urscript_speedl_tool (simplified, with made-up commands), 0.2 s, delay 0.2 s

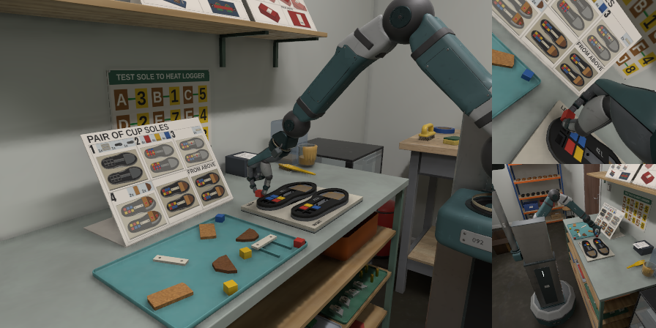R 40 350 1036, 2 100 2, -79 0 61, 7, tips 15 31 124, 16 62 125, 6 45 64. Base. Camera 422, 0 25 97, 100 0 0

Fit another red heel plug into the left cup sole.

speedl(in_tool([-0.003, -0.004, 0.007, 0.00, 0.00, 0.00]), a=5)
rq_move(255)
set_thumb([0.000, 0.000, 0.000])
set_index([0.000, 0.000, 0.000])
set_middle([0.000, 0.000, 0.000])
set_base([0.000, 0.000, 0.00])
